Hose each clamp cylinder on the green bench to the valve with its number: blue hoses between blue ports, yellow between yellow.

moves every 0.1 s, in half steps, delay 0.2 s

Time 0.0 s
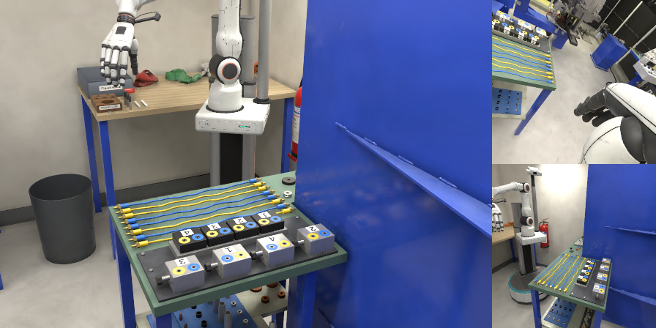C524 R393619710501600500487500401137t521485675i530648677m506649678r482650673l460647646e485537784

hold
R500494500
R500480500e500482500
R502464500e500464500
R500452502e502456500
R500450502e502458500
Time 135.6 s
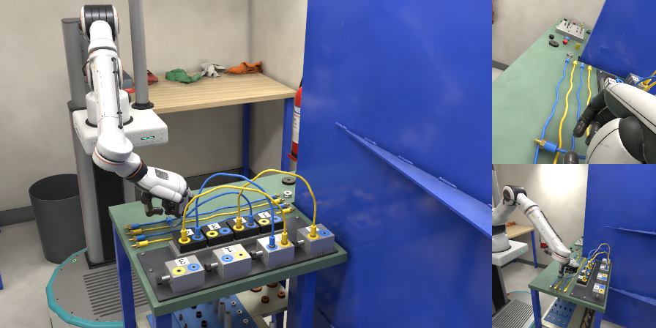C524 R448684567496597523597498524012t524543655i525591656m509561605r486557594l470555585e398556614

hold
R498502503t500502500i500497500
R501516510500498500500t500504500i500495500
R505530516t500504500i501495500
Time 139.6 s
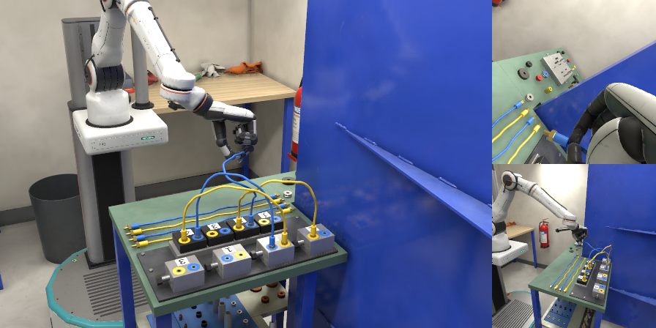C524 R505643580533592481581483557000t523556655i527573657m509564589r486561579l469560572e407536642

R579456469479498481500
R575460457477500480500
R570468445475502479500
R565474433474504481500
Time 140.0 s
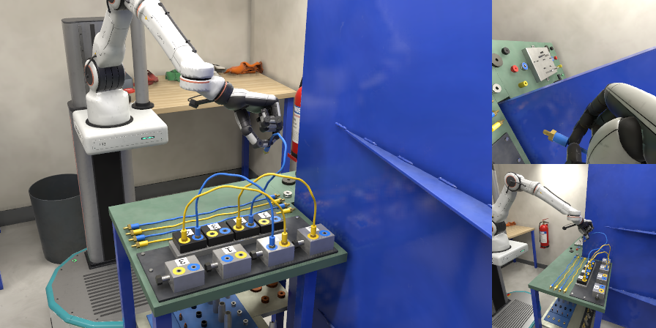C524 R522633577544585470577482561000t523556655i527573657m509564589r486561579l469560572e412537643

R560486426475504484500
R557494420473506483500
R555506419473508483500
R556518421474508485500
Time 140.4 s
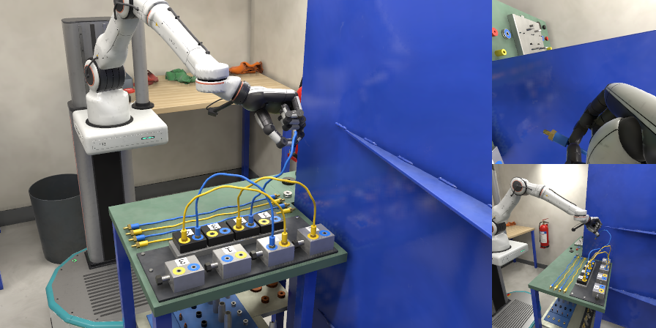C524 R540626561554571454576484564000t524556655i527573657m509564589r486561579l469560572e418544638

R555540430475508488500
R552562444477508492500
R543582469479506497500
R532594493481504501500
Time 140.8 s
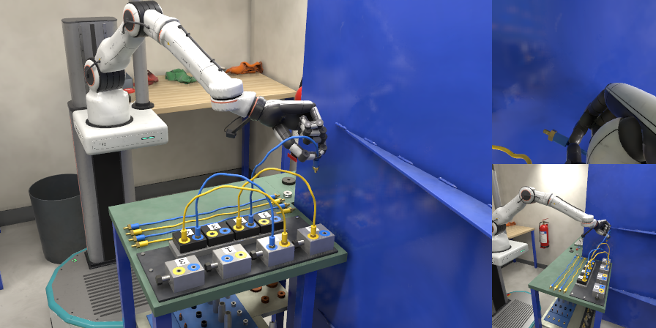C524 R553630544557556440577488562000t524556655i527573657m509564589r486561579l469560572e427556630

R518600508486502501500
R508602514489500503500
R501592514
R498576512497500501500t505526484i506476482
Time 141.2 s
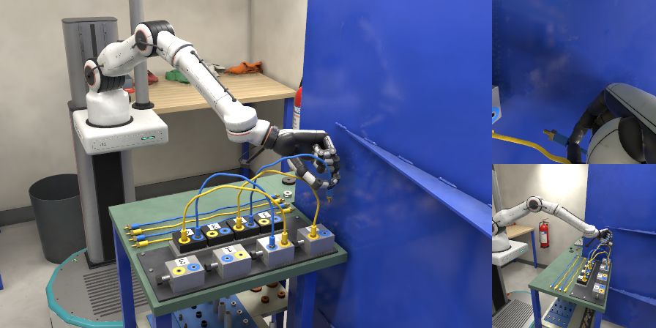C524 R561649540555548432579497561000t524556655i527573657m509564589r486561579l469560572e435569627

R493554505
R491544504
R492528502500500500500
hold
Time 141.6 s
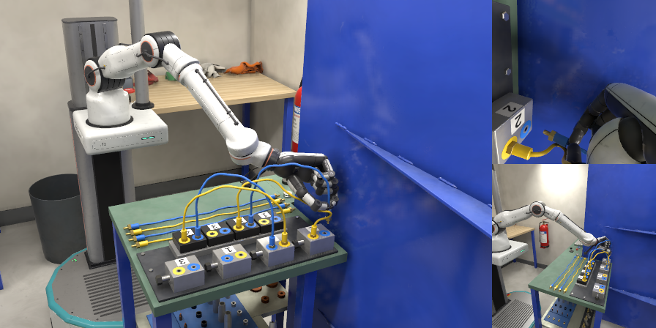C524 R561665542554547430579500561000t524556655i527573657m509564589r486561579l469560572e438576626

hold
hold
R495506497
R491512495
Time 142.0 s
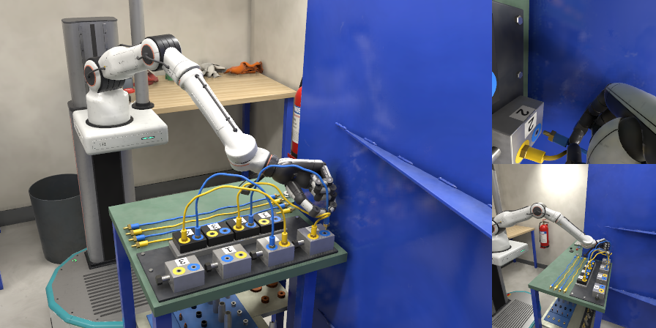C524 R561669542554547430579500561000t523556655i527573657m509564589r486561579l469560572e438578625

hold
hold
hold
R491506500500502500500
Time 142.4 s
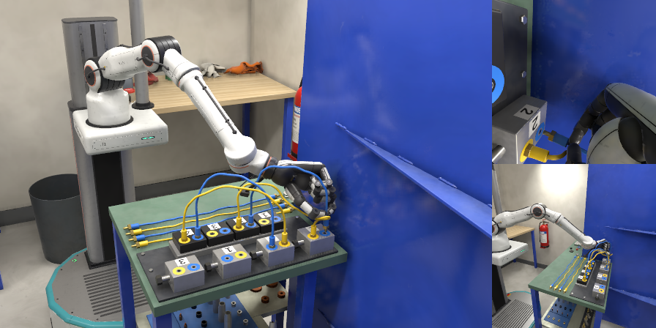C524 R560670542554547430579500561000t523556655i527573657m509564589r486561579l469560572e438579625

R490510497
R491514500
R495518502
R495518504
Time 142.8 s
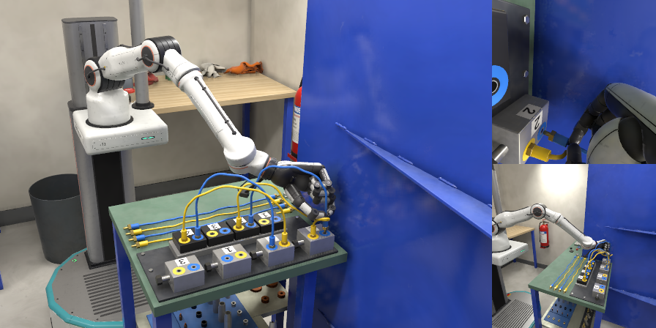C524 R560671541553547430580500561000t523556655i527573657m509564589r486561579l469560572e438579625

R495518504
R494518506
R494520506
hold
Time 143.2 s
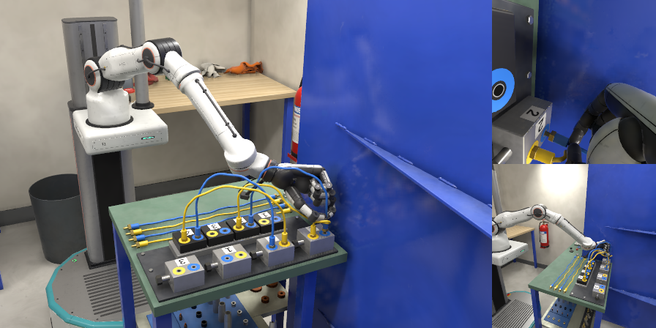C524 R560672542553547430580500561000t523556655i527573657m509564589r486561579l469560572e439580625

R494518503
hold
hold
R491522504
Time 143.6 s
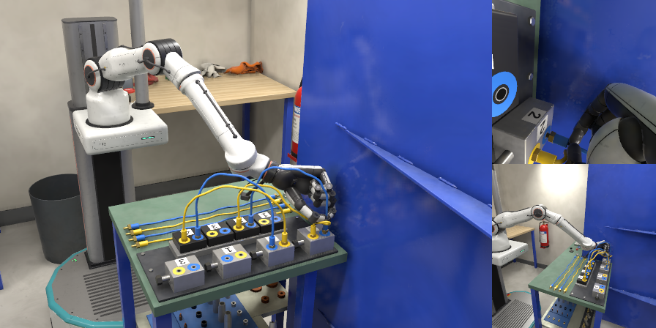C524 R561673542553547430579501561000t523556655i527573657m509564589r486561579l469560572e439581625

R493530505
R493536505
R491540504
R491542504
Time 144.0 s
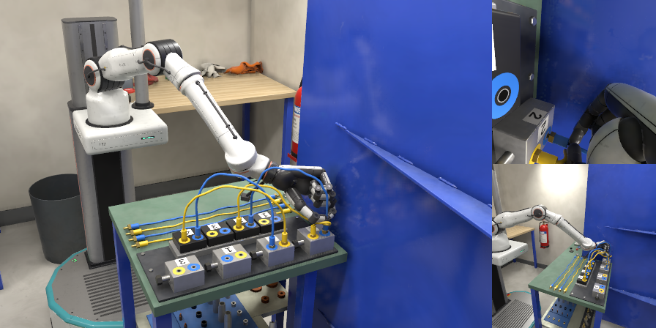C524 R561674542554546429579501561000t523556655i527573657m509564589r486561579l469560572e439581625

R491544504
hold
hold
R489524503
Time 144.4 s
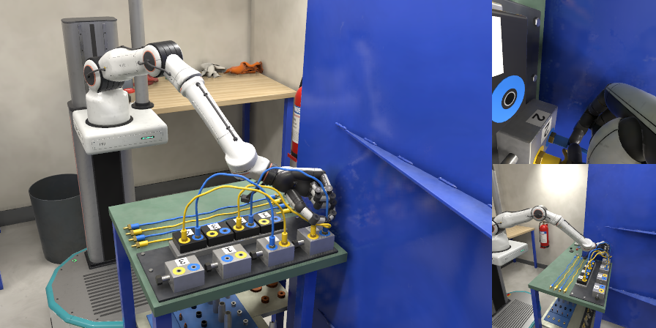C524 R561675542554546429579501561000t523556655i527573657m509564589r486561579l469560572e440583625

R489510503
R492502502
R493498501
hold
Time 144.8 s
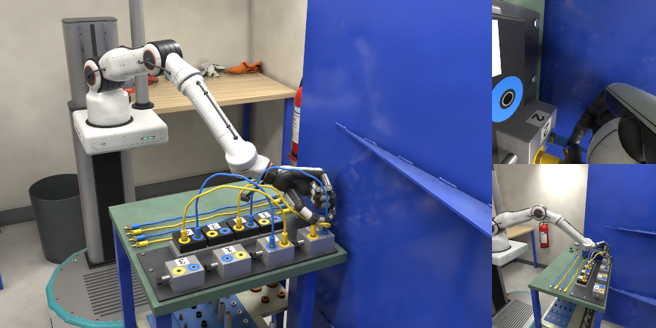C524 R560675542553547430579502561000t523556655i527574657m509564589r486561579l469560572e439582625

hold
R492502502
hold
R493498501
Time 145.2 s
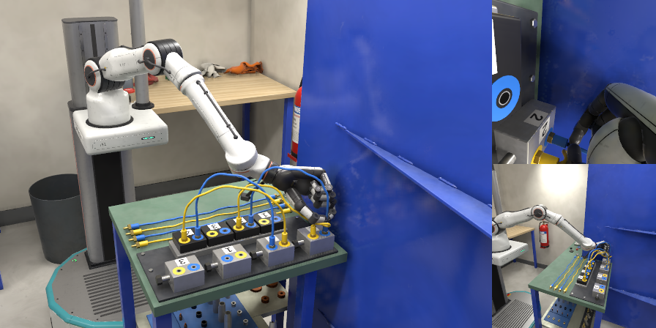C524 R560674542553547430579501561000t523555656i527574657m509564589r486561579l469560572e439581625

R493484501
R493470501
R493470501
Ri506475482
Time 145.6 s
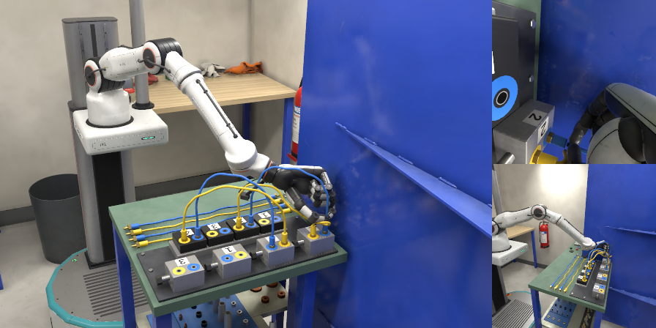C524 R560674543553547430579501561000t523555656i527574657m509564589r486561579l469560572e439580625

hold
R498498499t505525485i505477484
Rt504521488i504480487m500501498r499501499l500501499
Rt504517490i504484490m500501497r499502498l500501498
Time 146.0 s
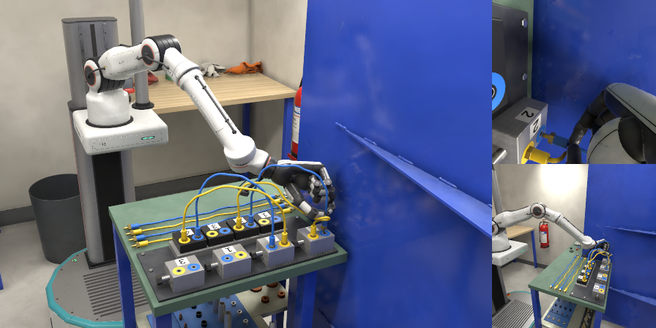C524 R560670542553547430580500560000t523555656i527573657m509564589r486561579l469560572e438578625

Rt503514492i502487492m500501498l500500499
Rt503514492m500500501
Rr500500501l501499501
Rt500517490i497486490r500499501
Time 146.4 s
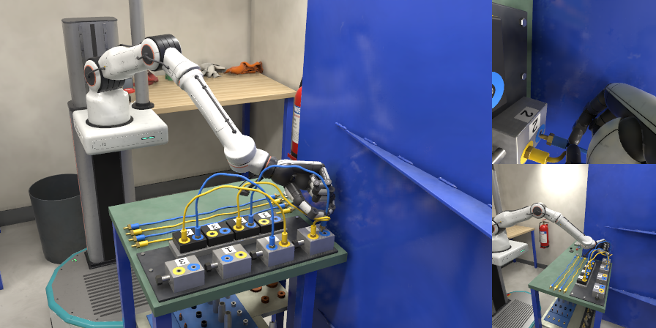C524 R560670542553547430580500560000t525554656i530573657m509565586r485562577l468560570e438578625

Rt500520488i496484489m500499501
Rt501521488i498483489l501500501
Rt502516491i500486491
Rt502514492i501487492
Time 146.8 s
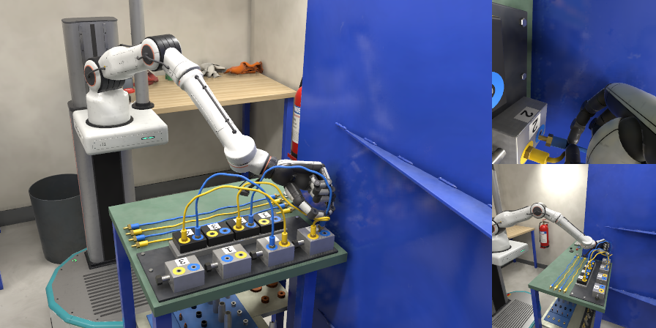C524 R560670542553547430580500560000t525554656i530573657m509564588r486561579l468560571e438578625

hold
Rt503516491i502485491
Rt502519489i499484489
Rt502521488i500482488
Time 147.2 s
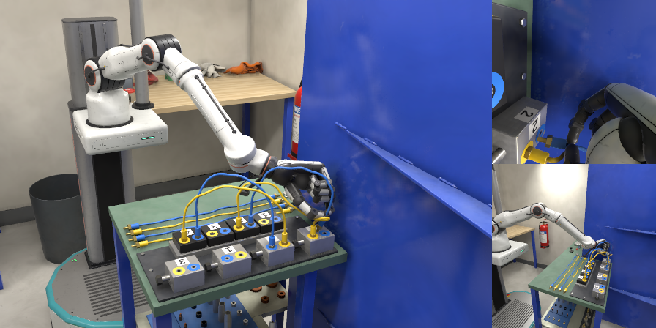C524 R560670542553547430580500560000t526554656i532573657m510564589r485561579l469560572e438578625

Rt503516491i502486491m500501499
Rt503514492i503487492m500501500
Rt503515492
Rt503517491i502485491m500500501
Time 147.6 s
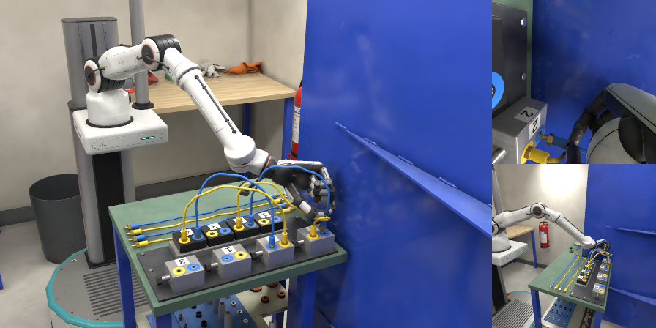C524 R560670542553547430580500560000t524554656i528573657m509564588r485561579l469560572e438578625

Rt503516492i503487492
Rt503515492
R502498501
R508498502
R511500501
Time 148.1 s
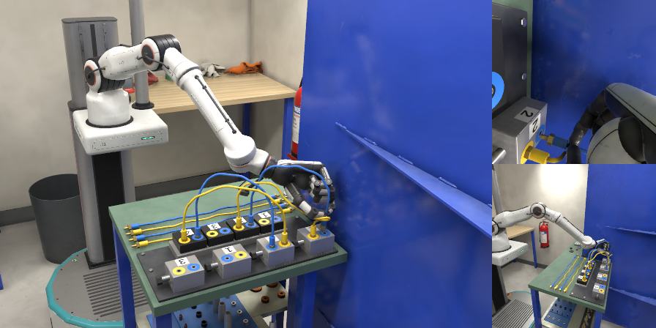C524 R560670542553547430580500560000t523554656i527573657m510564589r485561579l469560572e438578625

R509500500t503517491i503485491
R504500500t504520489i504483489
Rt504522487i504481487
Rt505525485i505479485
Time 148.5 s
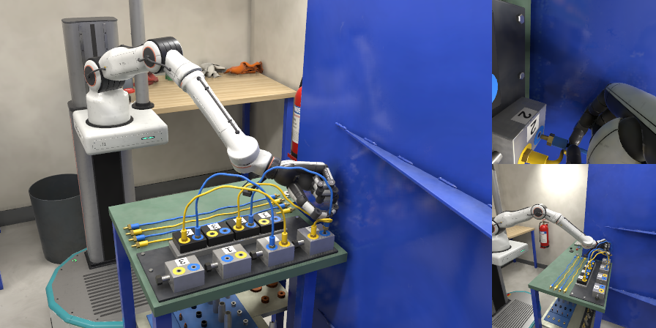C524 R562671542553547430580500560000t523554656i527573657m510565589r485561579l469560572e439580625

Rt505527483i505477483
Rt506528483i506476483
hold
Rt505524486i505479486m500500499
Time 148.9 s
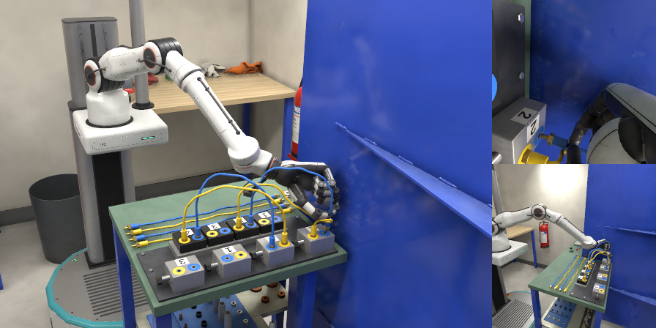C524 R562671542553547430580500560000t523554656i527573657m510565589r485561579l469560572e439580625

Rt504520489i504483489
Rt504522487i504481487
Rt505524485i505479485
R497498501t505527483i505477483m500500501
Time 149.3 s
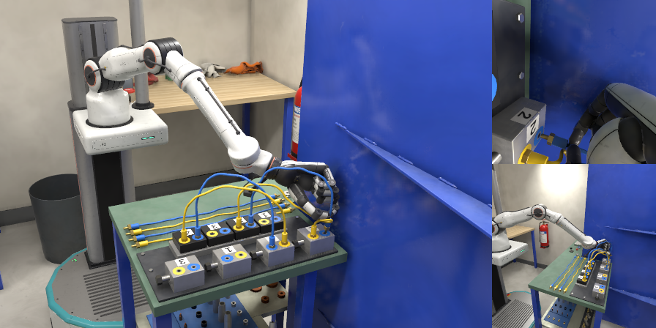C524 R562670542553547430580500561000t523554656i527573657m510565588r485561579l469560572e439580625

R496504500t505524485i505479485
R496508500t505527484i505477484
R495508502t505524486i505479486
R496506503
